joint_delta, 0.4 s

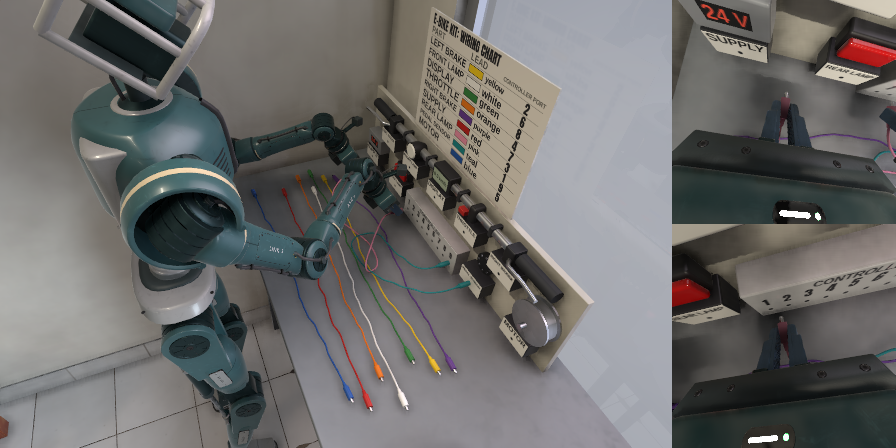R joints 38 -9 -45 64 -5 -74 46, 586 40 56, 57 -1 -82, 0 -100 1, 12. L joints 20 19 -19 99 13 -78 21, 556 229 79, 57 1 -82, 0 -100 -1, 11. Torso joints 508. Base. Camera 89 -765 908, 26 67 -70, 93 -36 0

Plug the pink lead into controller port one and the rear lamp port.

R517471497426489543515489 L500500500500500500500489
